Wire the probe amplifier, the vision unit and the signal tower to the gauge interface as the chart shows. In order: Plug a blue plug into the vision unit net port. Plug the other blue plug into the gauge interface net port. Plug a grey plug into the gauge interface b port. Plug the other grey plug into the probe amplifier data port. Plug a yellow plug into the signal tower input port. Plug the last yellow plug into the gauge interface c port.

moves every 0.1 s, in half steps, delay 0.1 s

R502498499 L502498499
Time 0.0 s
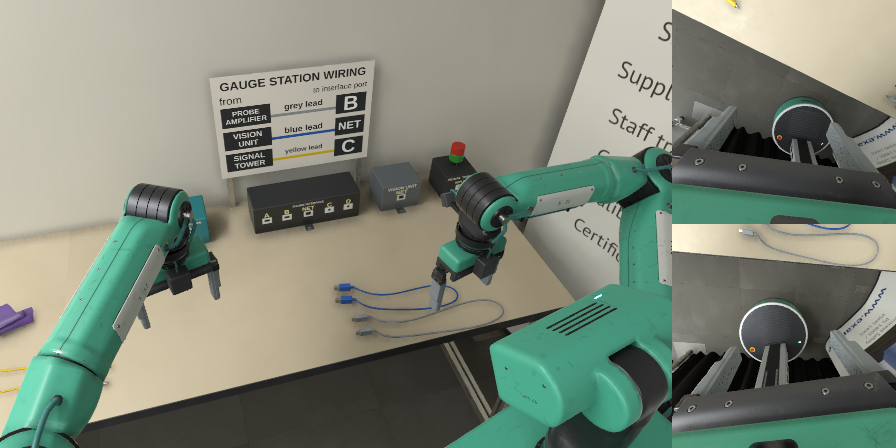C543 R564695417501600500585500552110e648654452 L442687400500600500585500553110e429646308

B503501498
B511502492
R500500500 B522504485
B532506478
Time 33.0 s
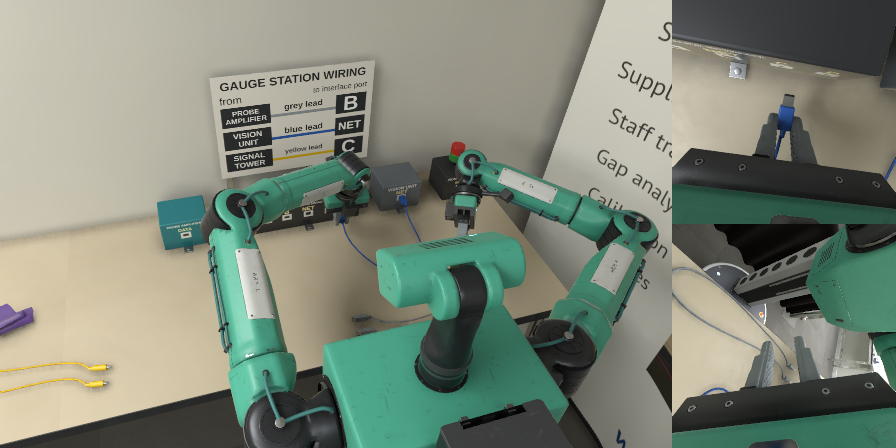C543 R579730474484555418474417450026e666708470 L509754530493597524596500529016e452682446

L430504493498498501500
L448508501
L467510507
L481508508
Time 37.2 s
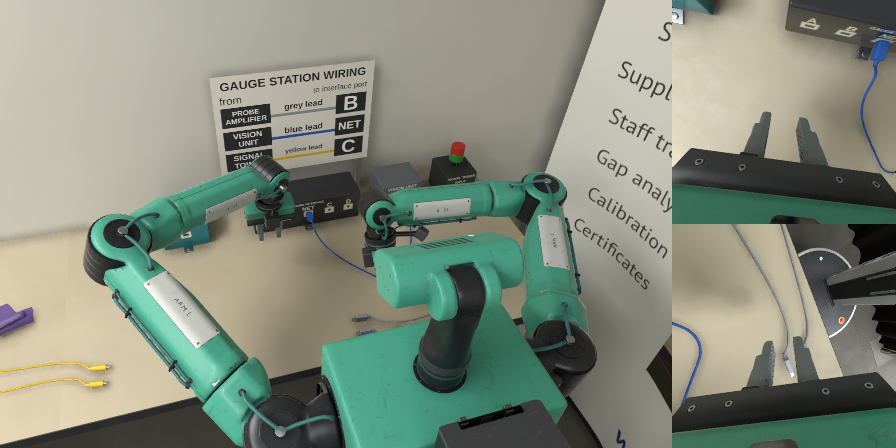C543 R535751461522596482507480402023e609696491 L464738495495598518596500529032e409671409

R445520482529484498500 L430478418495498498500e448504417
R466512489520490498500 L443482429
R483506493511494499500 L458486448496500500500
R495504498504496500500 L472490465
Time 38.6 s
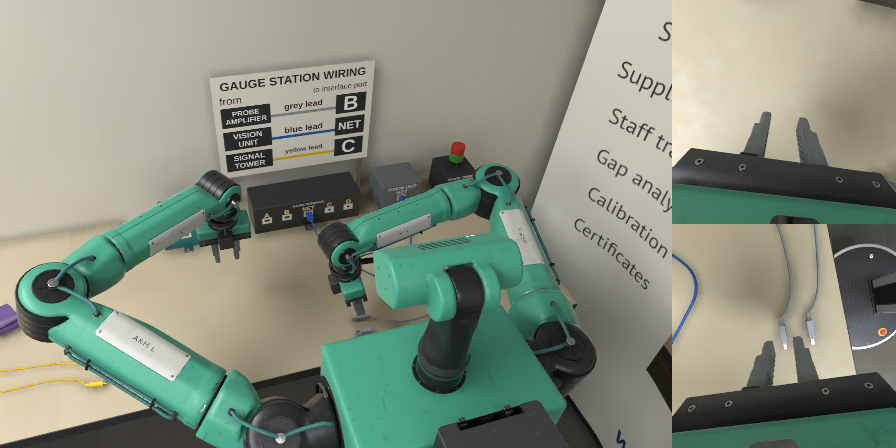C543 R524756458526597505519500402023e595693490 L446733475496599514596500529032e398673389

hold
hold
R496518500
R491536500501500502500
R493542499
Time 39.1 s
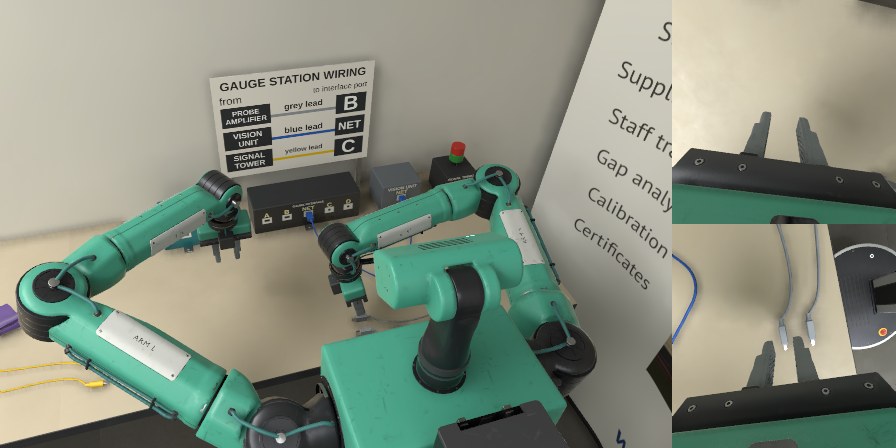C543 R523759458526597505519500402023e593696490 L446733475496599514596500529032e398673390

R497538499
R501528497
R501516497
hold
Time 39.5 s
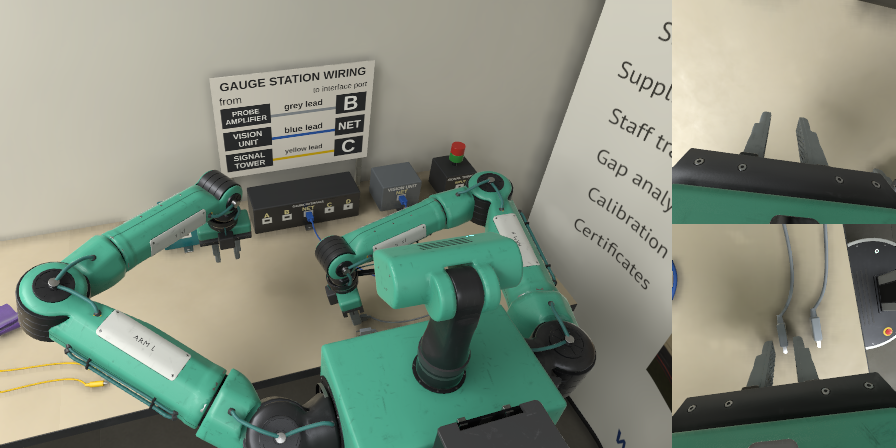C543 R522766458525597505519500402023e592699490 L446733476496599514596500529032e398673390

R502502499
hold
hold
R502498499500500500477
hold
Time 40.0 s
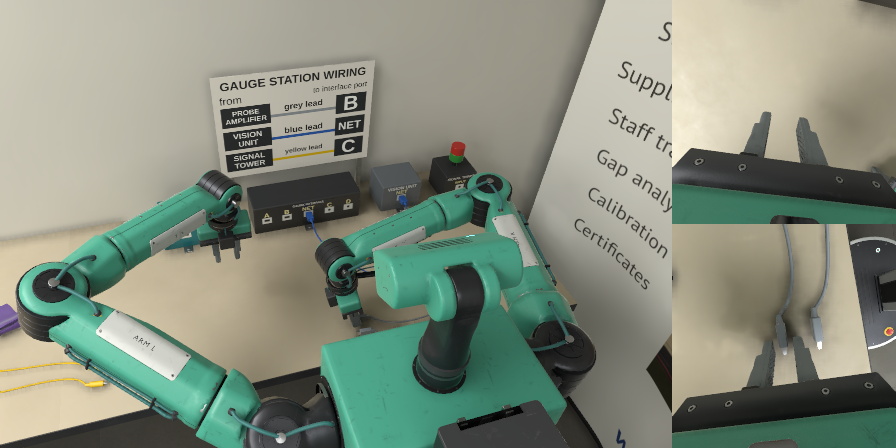C543 R522767458525597505520500402021e592700490 L446733476496599514596500529032e398673390

hold
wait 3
R504496498
R504480498
R503462501 L506496499
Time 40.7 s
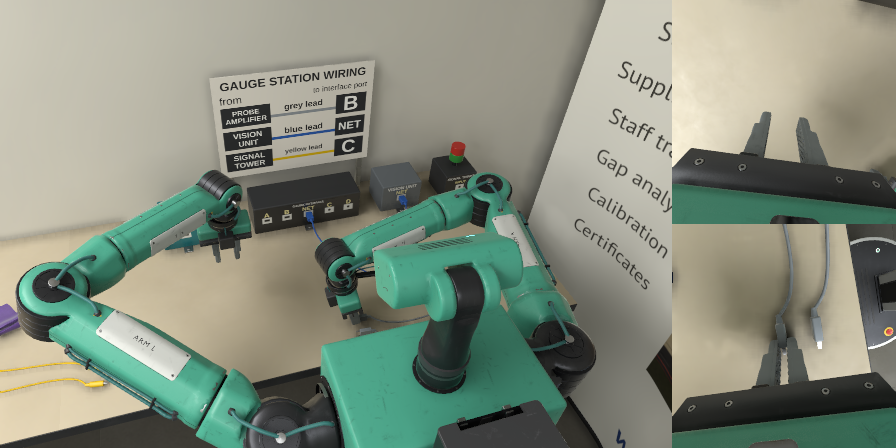C543 R522766458525597505520500402009e592699490 L446733476496599514596500529032e398673390

R508442510496502500500 L521494497504496498500
R512432518488506502500 L543492495506490494500
R515446524474516503500 L570488491510482492500e512484514
R516462525462524505500 L595486491512476489500e521474522
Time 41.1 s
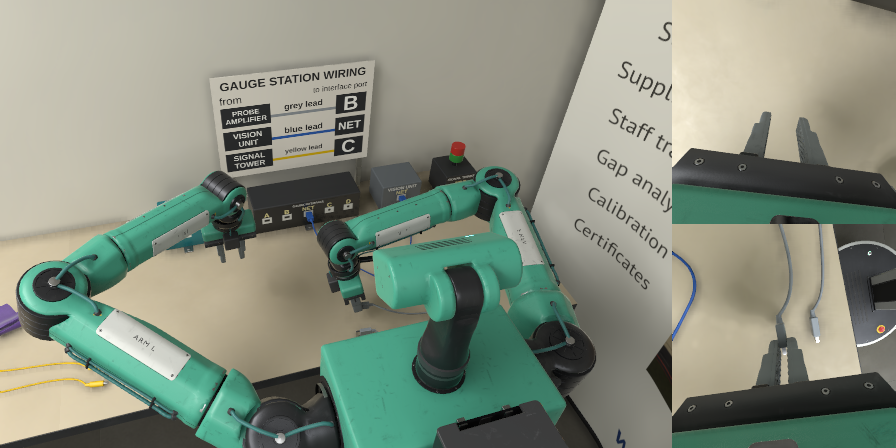C543 R523754461524597498516494401009e599695491 L452732475498598517594496534032e399671391

R519474531455528506500 L611484490516472487500
R521480534455528506500 L619482487517472486500
R520480537455528504500 L620480487519470485500e537464539
R518478538455528504500 L621480488518470483500e547458545
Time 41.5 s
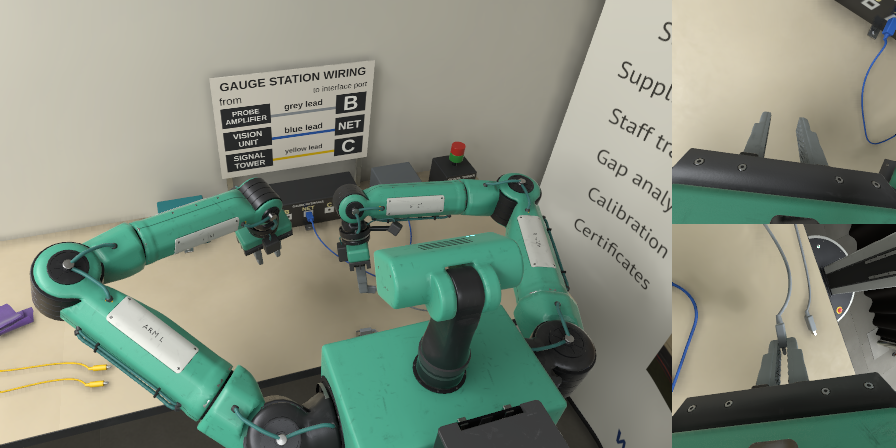C543 R527748468515591462496462408009e612703491 L476729473502596529584482552032e406664398

R517478539455528506500 L621480488518470483500e556456549
R518478541455528506500 L621480488518470483500e567454552
R518476541455528506500 L619480487518470483500e579452553
R516478537460524506500 L619480487516470484500e589452554
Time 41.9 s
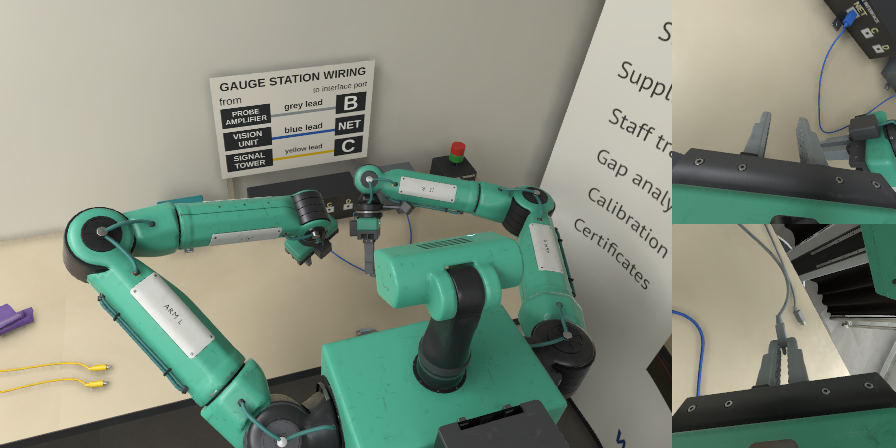C543 R530744477500573431481433429009e620711490 L503725470505590543567465565032e421653408

R511482528468520504500 L619480487518470483500e601452552
R508486519479514503500 L615486489519470485500
R506492511488508502500 L600506504516472487500
R502494504494504501500 L583528523514478488500
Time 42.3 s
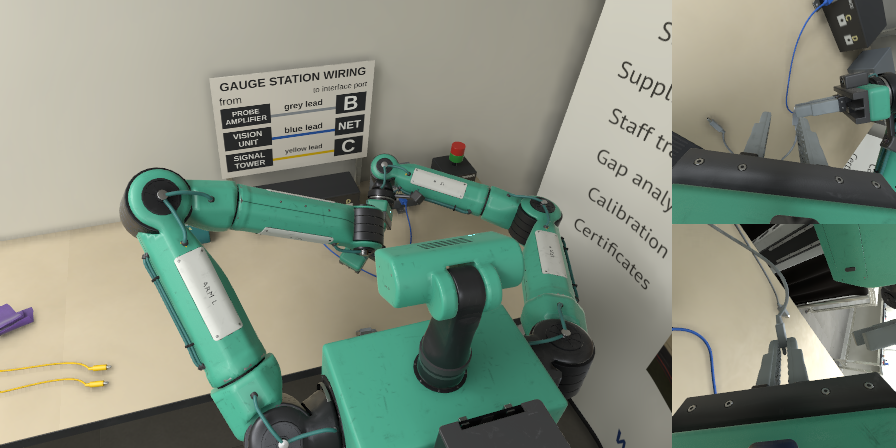C543 R532740483487556418475419448009e624715489 L528722469503583556547449572032e445643420

R498498501496502500500 L549540530509486491500e563514548
L516540530503496496500e529522532
L500528521
R498496496502500499500 L498514508
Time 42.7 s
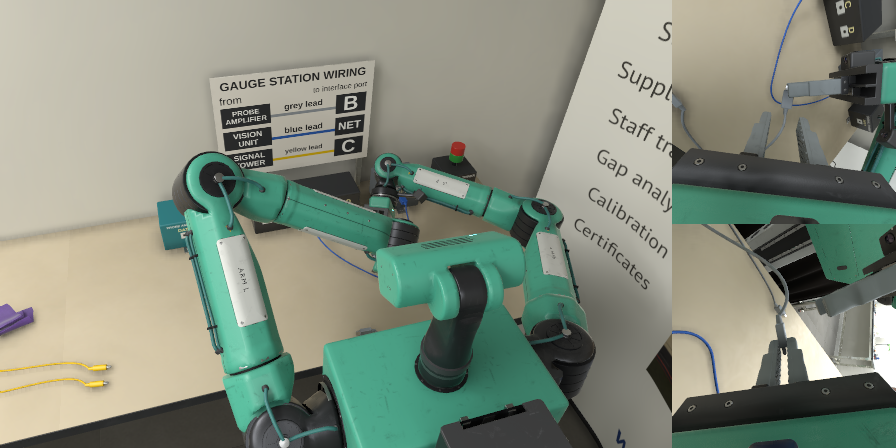C543 R533740484486554417474417450009e624716489 L538731475502580560538444574032e454646427

L498504501
hold
hold
hold
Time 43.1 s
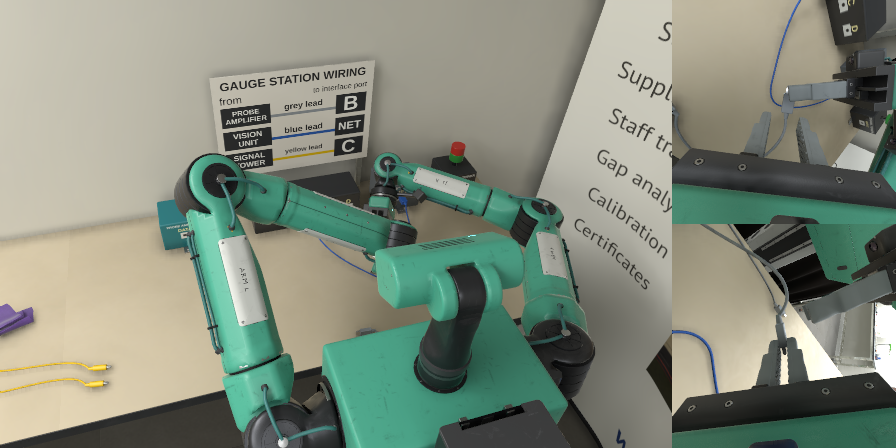C543 R533740484486554417474417450009e624716489 L537732476502580560538444573032e454647428

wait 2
R497498495 L498498496
R495498496 L495498496
R495498496
hold
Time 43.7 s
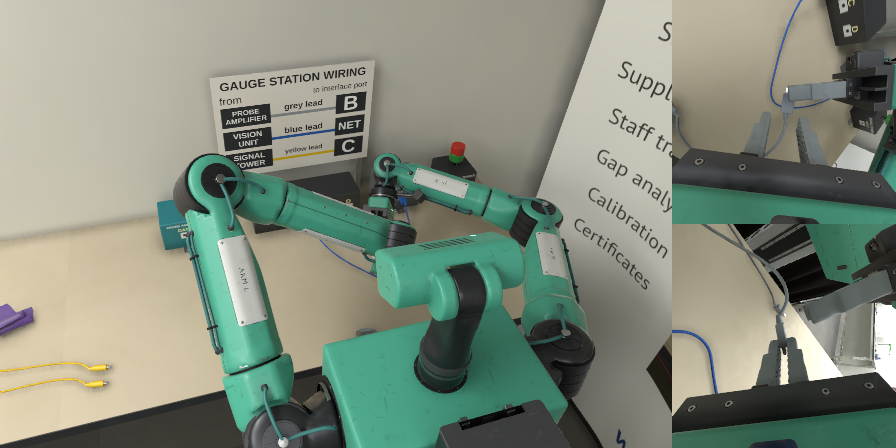C543 R532740483486554417474417450009e623716489 L537732476502580560538444573032e454647428

hold
hold
L499510510
L501522522
L501528527
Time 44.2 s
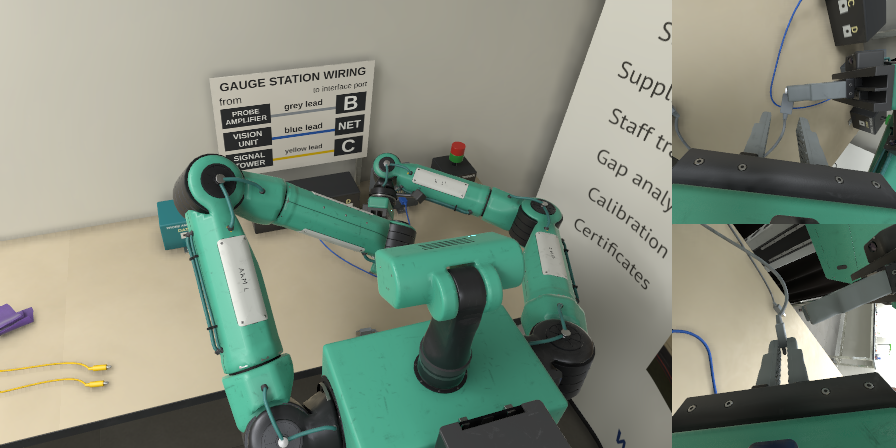C543 R532740483486554417474417450009e623716489 L537734478502580560538444573032e454649430

L501528522
L501520513
L499512507
L499504503502498499500
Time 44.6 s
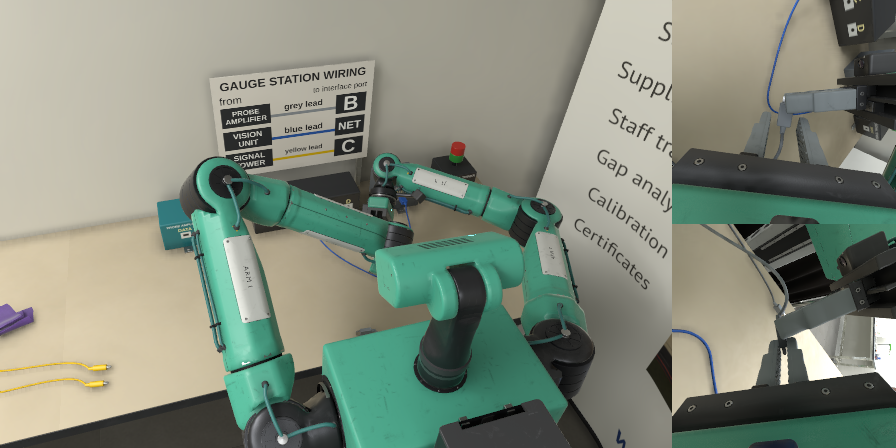C543 R532740483486554417474417450009e623716489 L537739482502580560538444573032e455652432

hold
L498498496500500500500
hold
hold
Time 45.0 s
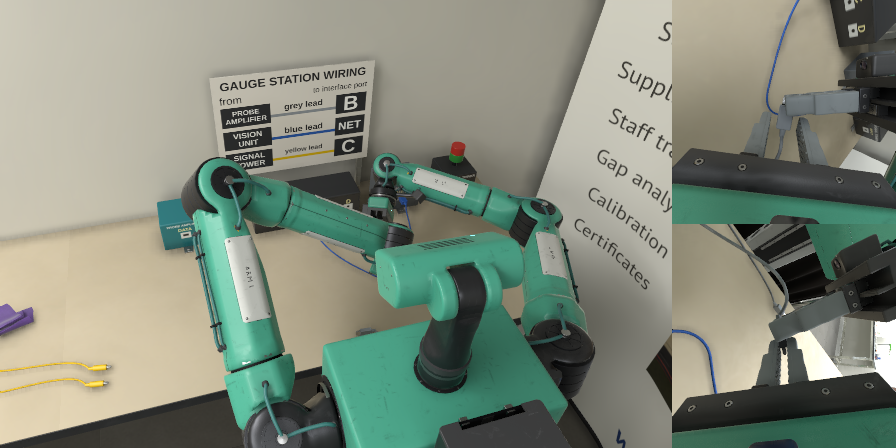C543 R532740483486554417474417450009e623716489 L537740483502580560538443573032e455653433

L501498497500500500468
hold
hold
hold
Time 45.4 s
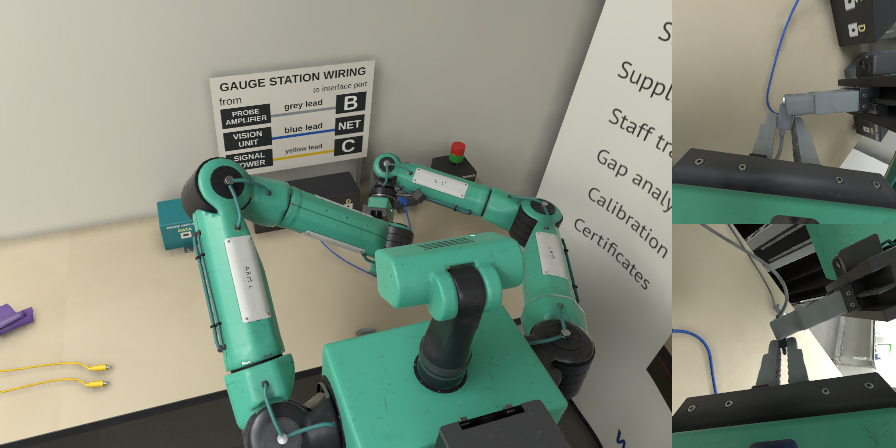C543 R532740483486554417474417450009e623716489 L537740483502580560538444573016e455653433

hold
hold
R499498498500500500517
hold
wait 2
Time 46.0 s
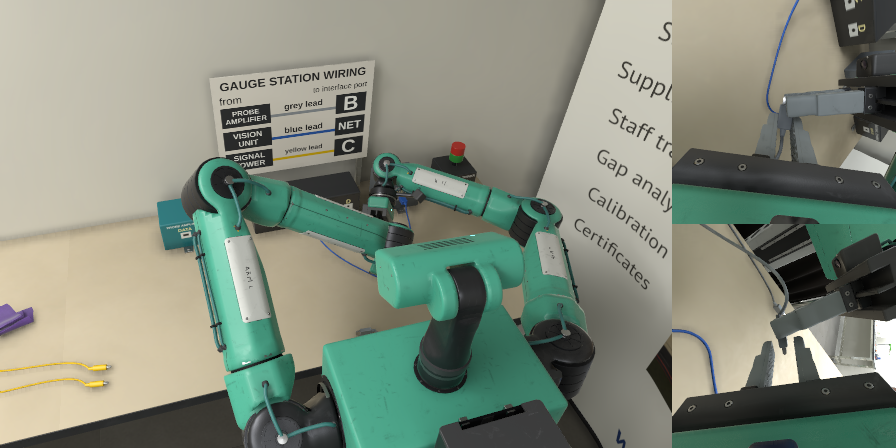C543 R532740483486554417474417450026e623716489 L537740483502580560538444574016e455653433

R498494505
R498484522
R515474535504498500500
R544470539511494499500
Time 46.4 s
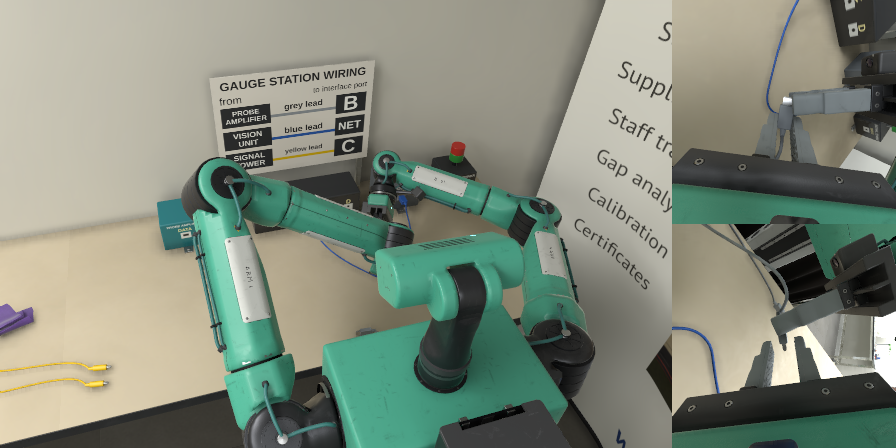C543 R532738487486555417474417450026e622714490 L537740483502580560538444573016e455653433

R579474527519488497500e542462493 L489500501498504501500
R609484507525484495500e575444482 L473502508496510505500e475502491
R625490491532480496500e596428470 L447502520491518512500e456504486
R631492485534478495500e600424459 L421504530486528517500e434514479
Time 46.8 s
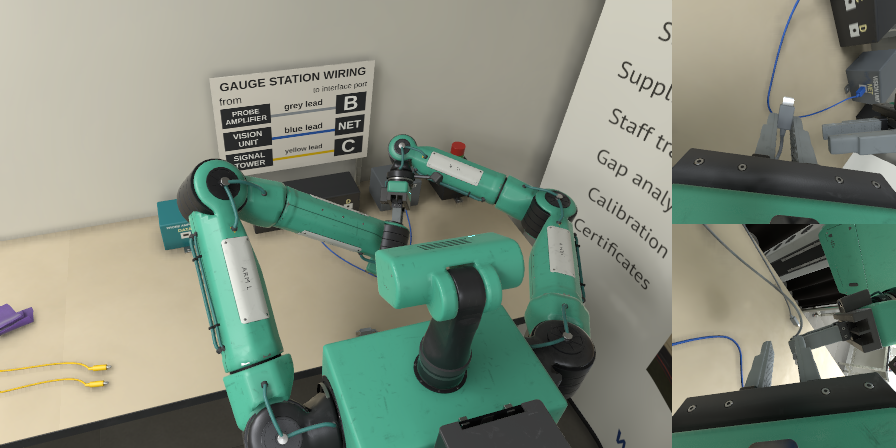C543 R552734492495567426478427436026e638702486 L533740485503581558543447573016e450653431

R608500473537476493500e586438457 L399508537482536521500
R568510454545472494500e560456465 L389510543481540524500
R514518438545470494500e521470484 L385510545479542525500
R458526427537474493500e472478511 L383508544479542525500
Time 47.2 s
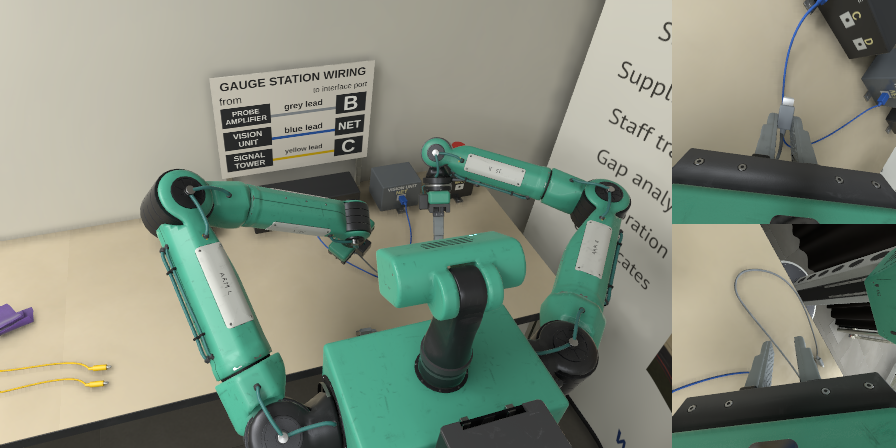C543 R571735484510586450490450414026e652692478 L511742494503589545569466563016e434658425

R419528423534478495500e430478530 L384508546479542525500
R404528425529482495500e404480537 L382510547480544527500
R402528429526484497500e387478535 L387514548481540524500
R402528429526484497500 L395522550484532520500
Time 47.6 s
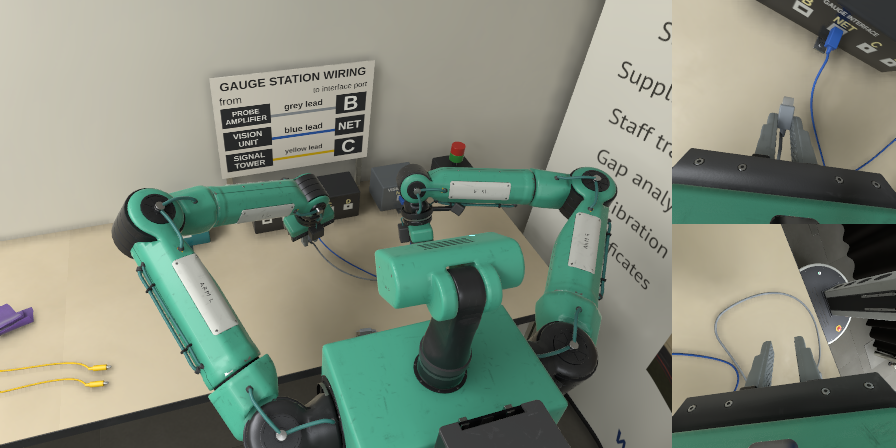C543 R554741468520594474504473404026e632686485 L486745505498595530591489541016e425666423

R403526428526484497500 L414528547490522515500
R404526429524484498500 L440528540498510508500
R415522437522486499500 L464522531
R435518449518488499500 L482512517
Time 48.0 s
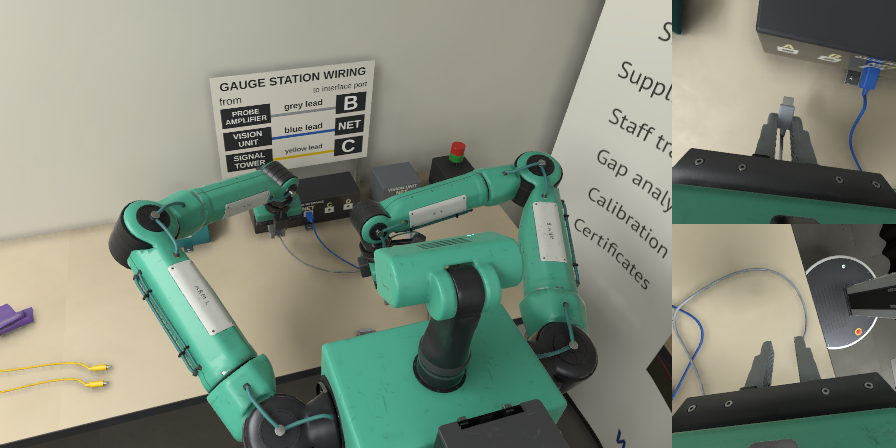C543 R533748454525597496516492402026e602682488 L469751515493597524596500529016e424673426

R457512467512492500500 L495504507
R476506481505496502500
R491502491503498501500
hold
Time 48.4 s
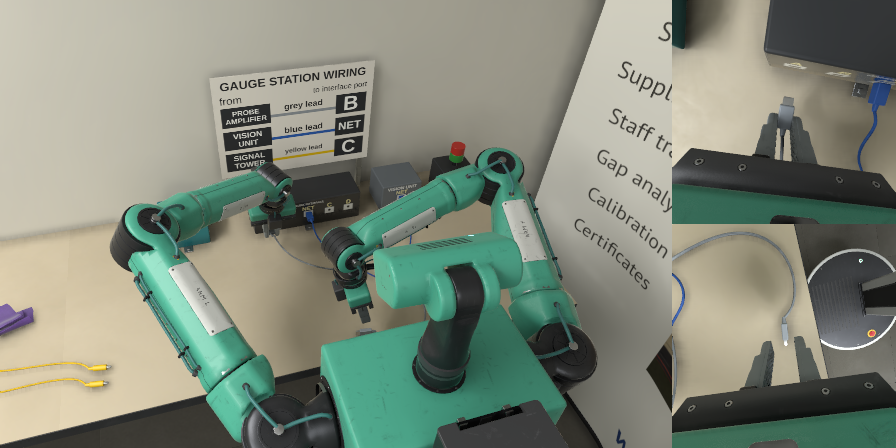C543 R525750448525597505521499402026e591681487 L467752516493597525596500529016e424674426

R501498497
hold
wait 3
R504500500 L504498498
Re507496501 L504498500
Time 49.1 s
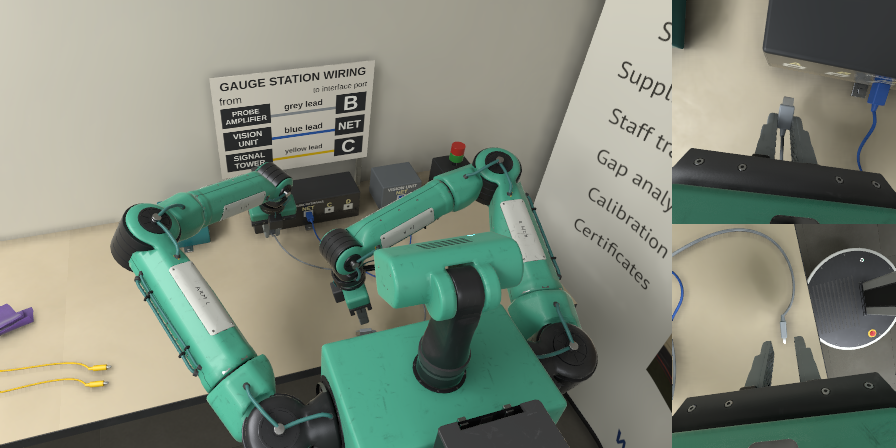C543 R524750448525597505521500402026e591681487 L467752516493597525596500529016e424674427

hold
hold
hold
R502498499 L513500507
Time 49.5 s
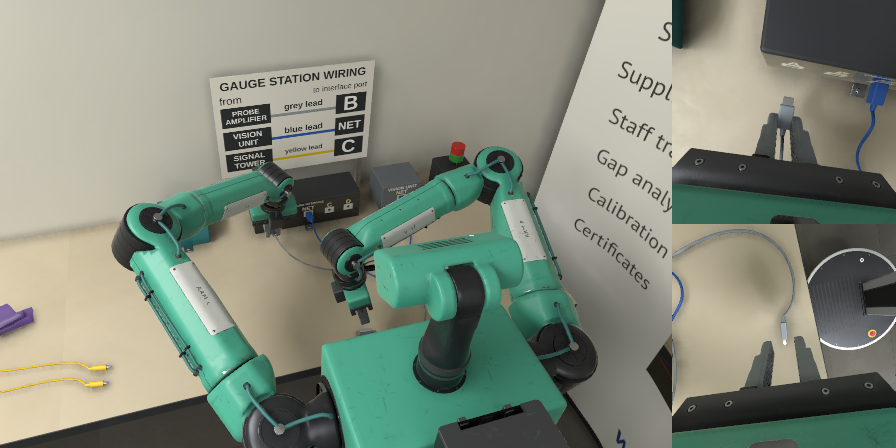C543 R525750448525597505521500402026e591680486 L468752517493597525596500529016e424674427

L527504520500502500500
L539510533
L544512539
L538514536499500503500
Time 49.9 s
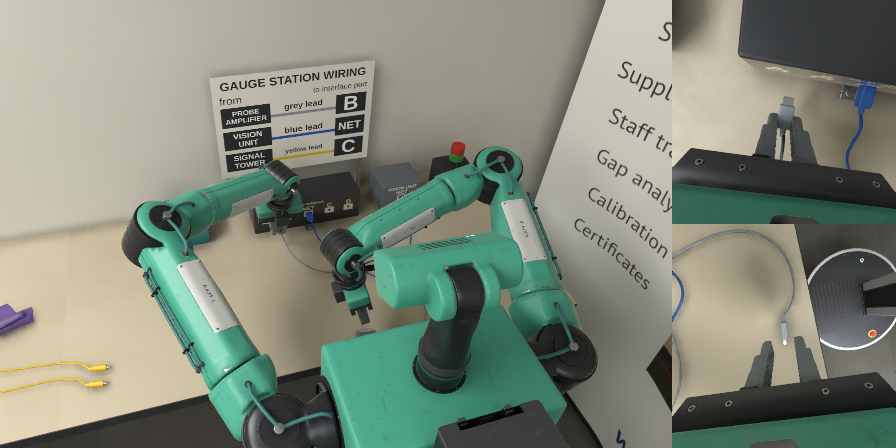C543 R525750448525597505521500402026e591680486 L474754522493597524596500528016e431677433

L523512529
L511510519
L504504511
L504500503
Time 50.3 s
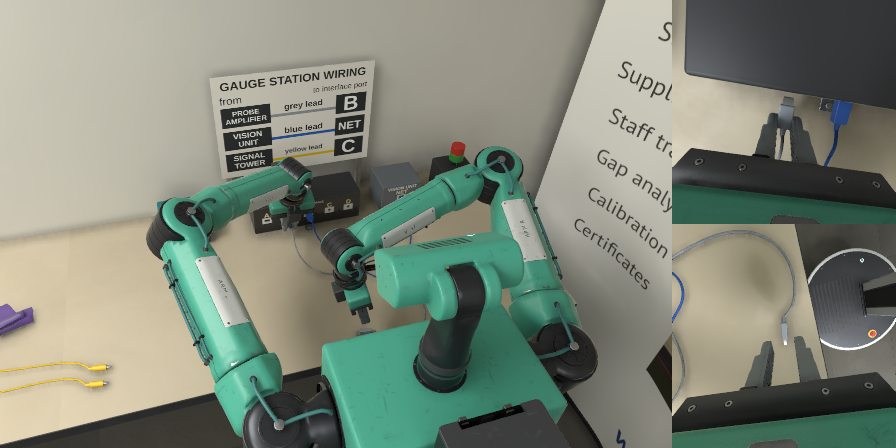C543 R525750448525597505521500402026e591680486 L478757528492597524596501528016e436679438

hold
hold
hold
hold
L498500505
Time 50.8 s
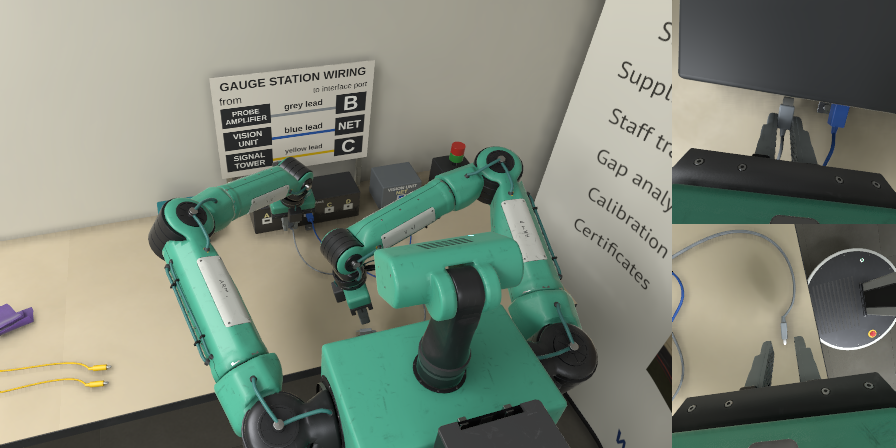C543 R525750448525597505521500402026e591680486 L478757528492597524596501528016e436680438

L496500514
L495500516
L493500517502500499500
L494500519
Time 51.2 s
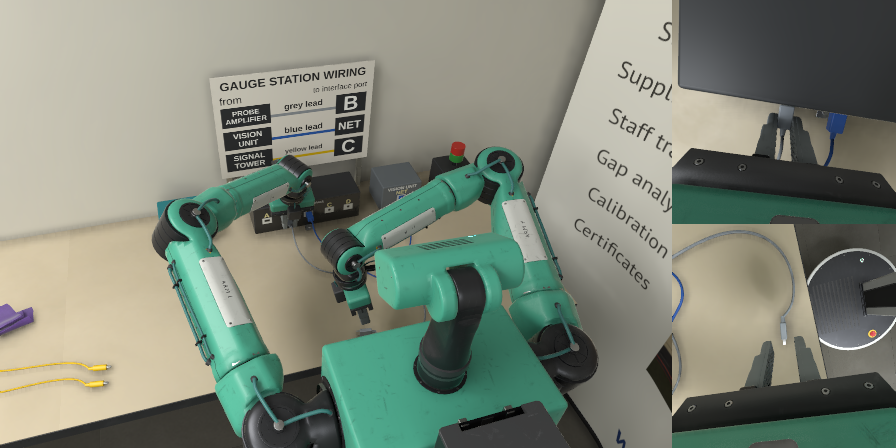C543 R525750447525597505521500402026e591680486 L478757531493597523596501528016e437681439

L494500519
L496500514
hold
hold
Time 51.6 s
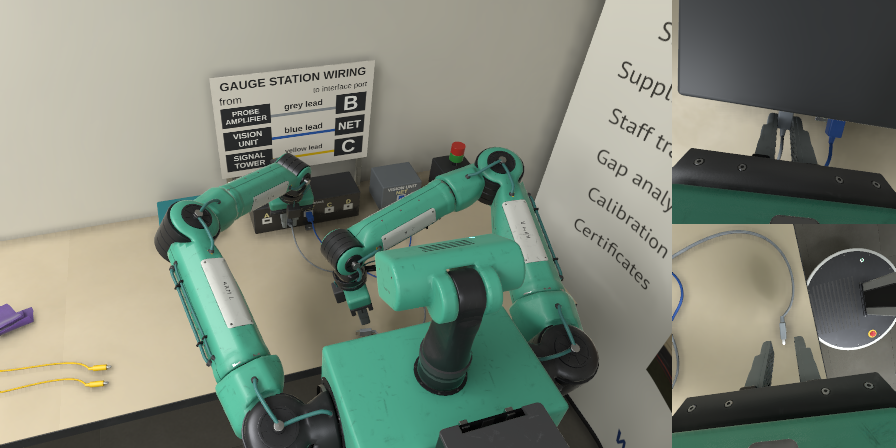C543 R525750447525597505521500402026e591680486 L477757531493597523596500529016e438682440

R499516503500504500497 L496500509
R497534504500508500500 L497500506e503496501
R495550503500512500500 L498498501
R494554501501514502500 L501498497
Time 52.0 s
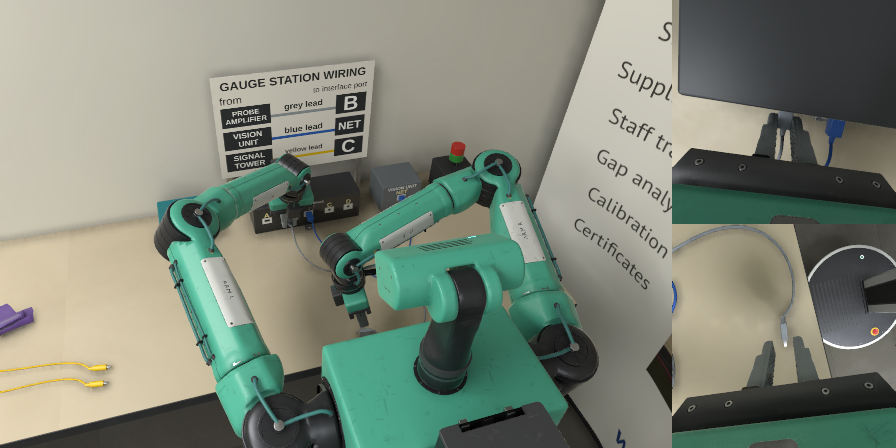C543 R524757448526597504515500401023e590684487 L477757531493597524596500529016e438681439

R497548499501510502500 L502498495
R499536498
R501522497
R501512497
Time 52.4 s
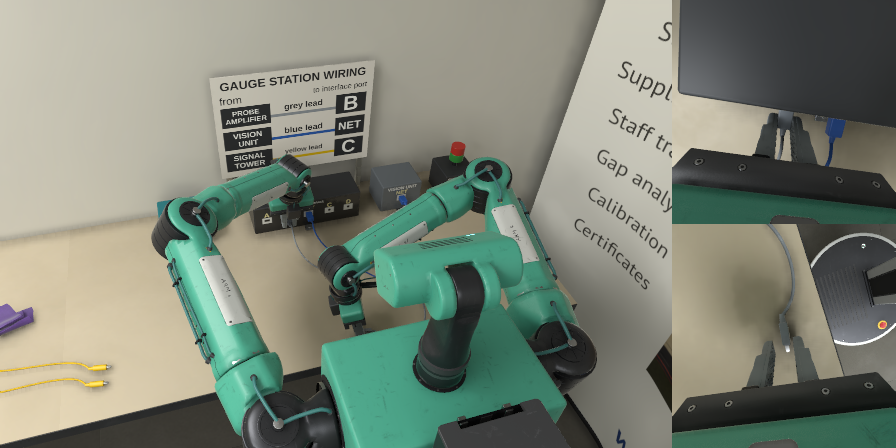C543 R524765449525597503511500401023e589689488 L477757531492597525596500529016e437680439

R501506497
hold
hold
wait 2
R501498497500500500477 L502498495500500500516
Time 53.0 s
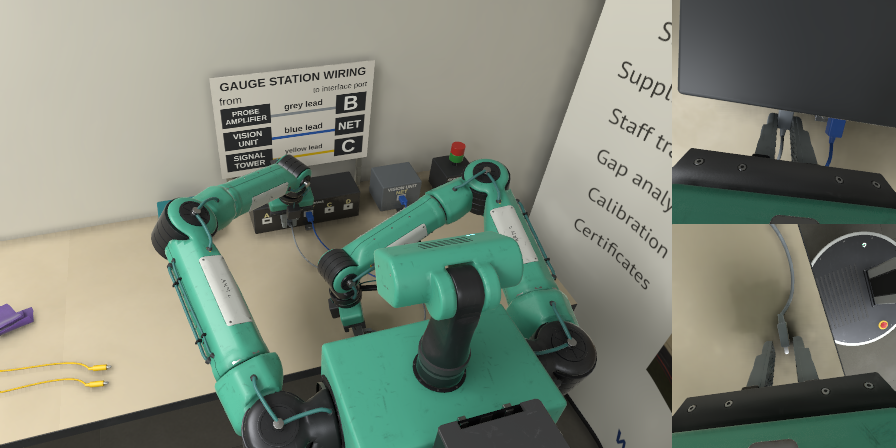C543 R524766449525597503511500401023e589689488 L477757531493597525596500528016e437680439

hold
hold
hold
L502496499
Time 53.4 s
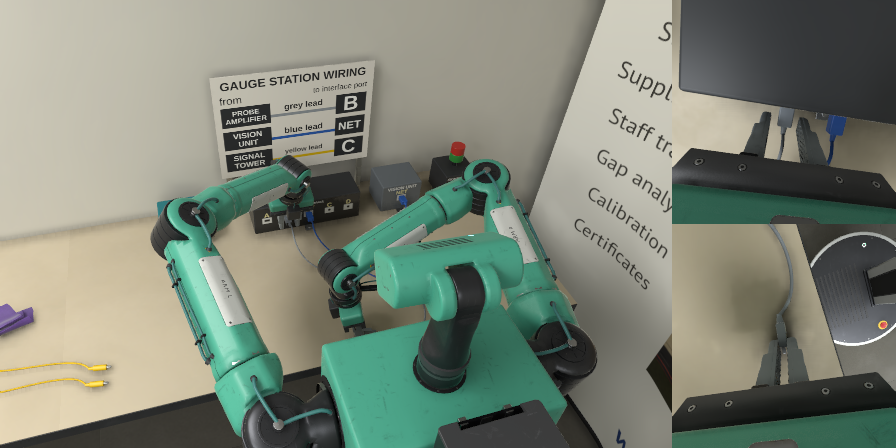C543 R524766448525597503511500401009e588689488 L477757531493597525596500529032e437680438

R502498499 L504482491
R502496499 L506464478
R502480499 L506446460501496497500
R504462500 L505434443504492495500
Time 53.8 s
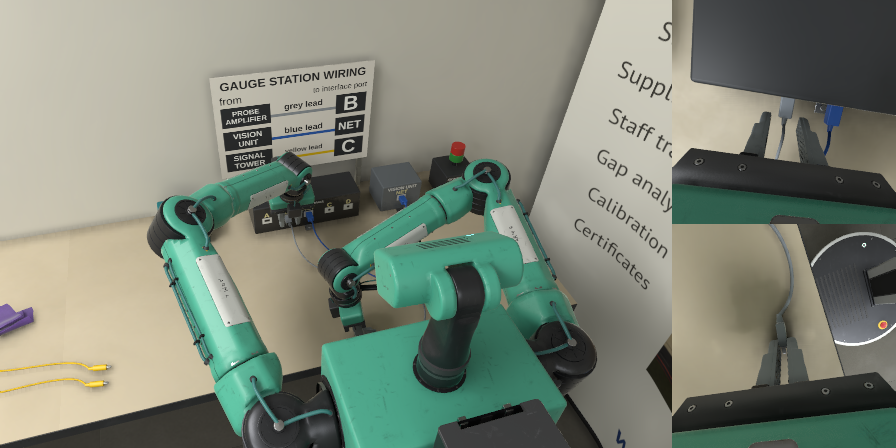C543 R524766449525597503511500401009e589689488 L478752528493597525596500529032e436678437

R513442507496502500500 L500438420509482491500e451448440
R527432520489506501500 L495444403512474484500e437450423
R547444540477512504500 L491448393514470481500e430458410
R564464558463520504500 L495450391514468481500e434466409
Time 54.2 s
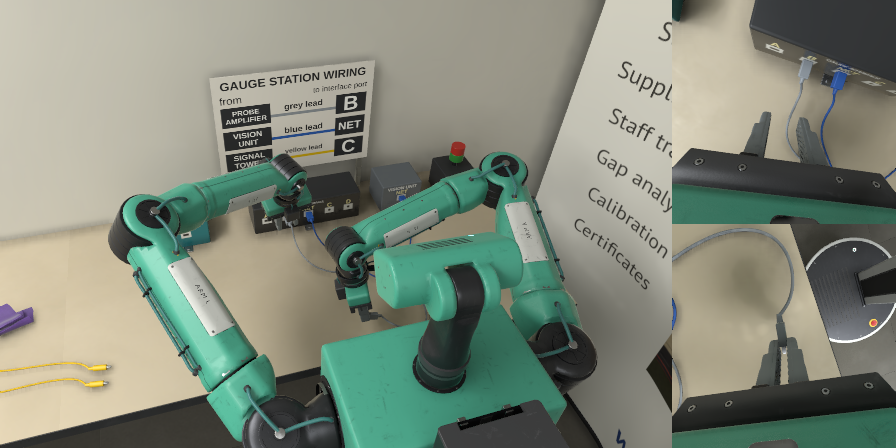C543 R529752453523597493507491401009e602685489 L477738507498594533588486545032e421664418

R564476572455524504500 L511452396514466479500e449468416
R553476576455524504500 L531452399515466478500
R529480562455524506500 L557458409514468481500
R506480545455524506500 L579464423514472483500
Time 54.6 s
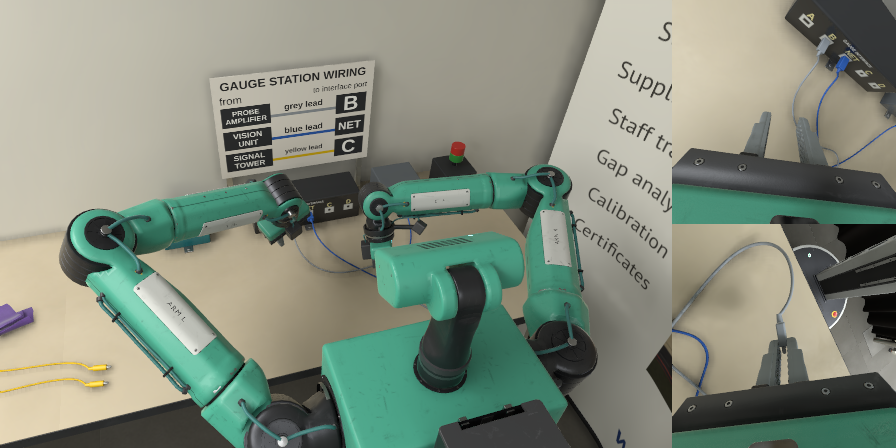C543 R540747468514589457490458410009e625695489 L483728485502589545571467562032e413656402

R492480539455522506500 L599474443510476485500e545454512
R484480541455524506500 L611480457508480486500e567450531
R479480541455524506500 L616484466509482488500e578454542
R475478537460522506500 L615484469509480488500e588456543
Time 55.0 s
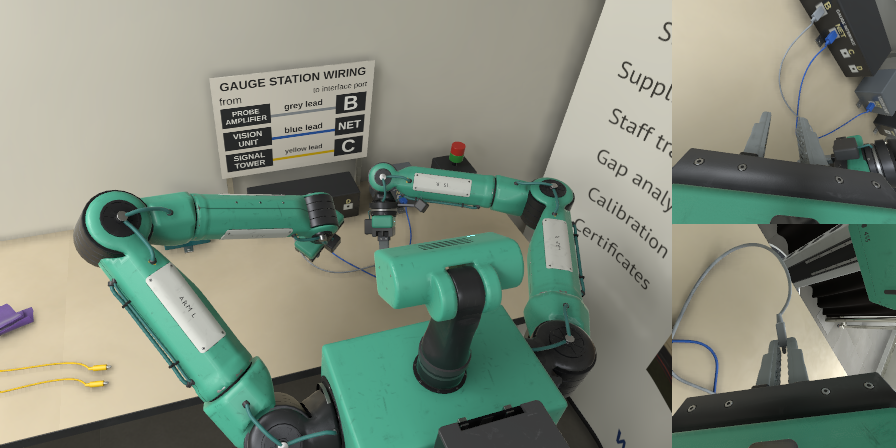C543 R537743478500569428478430432009e625703489 L506724475503585552557455569032e426646407

R477482529468516504500 L614484467509480488500e596458541
R483486519477512504500 L612488471509482488500e600464541
R490490510488508502500 L602508487509484488500e599480548
R496494505494504501500 L584530508506486490500e592500555
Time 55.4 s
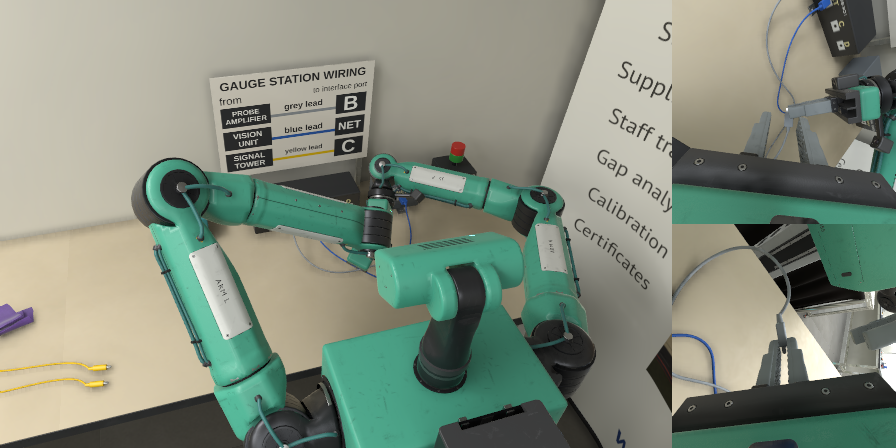C543 R533740483490555417474418449009e623708490 L530723470502581559542446573032e449637416

R496498502 L551542522503492494500
L519540526
L501528518
L498514508
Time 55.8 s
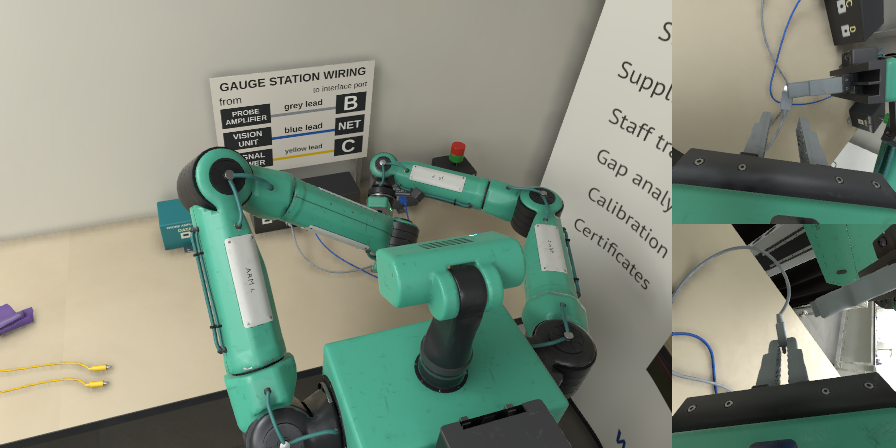C543 R532740484490554416474417450009e622708490 L537731476502580560538444574032e458641424

hold
hold
L497498499
hold
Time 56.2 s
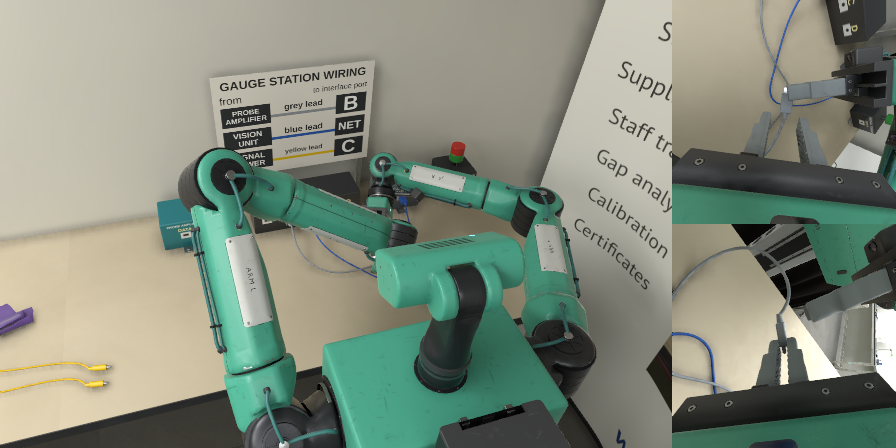C543 R533740483490554416474417450009e622708490 L537732476503580560538444573032e458641424

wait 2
R498498496 L498498496
R497498495
L496498497
hold
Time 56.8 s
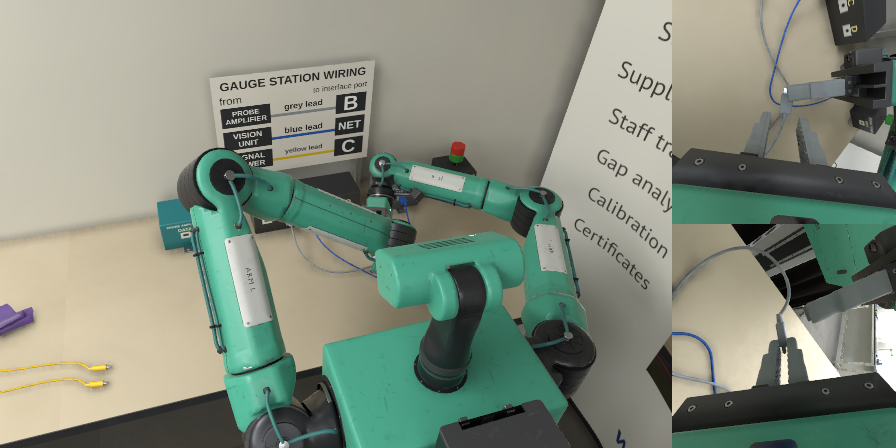C543 R532740483490554416474417450009e622708490 L537732476503580560538444573032e457641424

hold
hold
L502512508499496498500
L503526519498492496500
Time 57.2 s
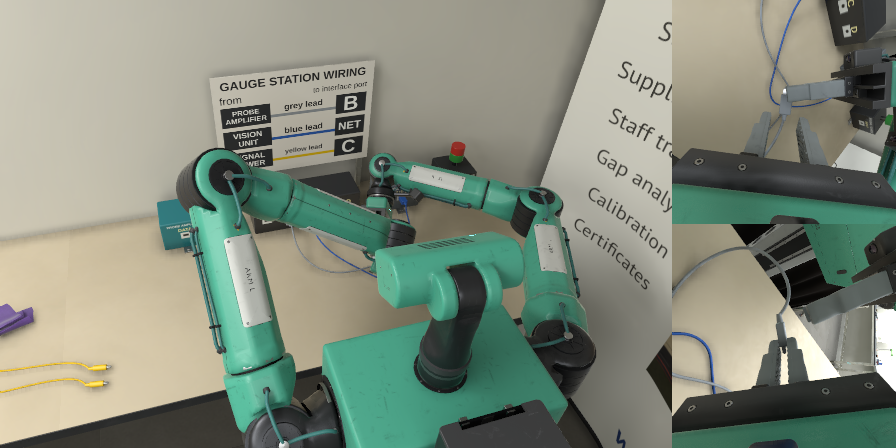C543 R532740483490554416474417450009e622708490 L537733477502580560537444574032e458642425

L501530522
L500528521
L499520514
L499514507
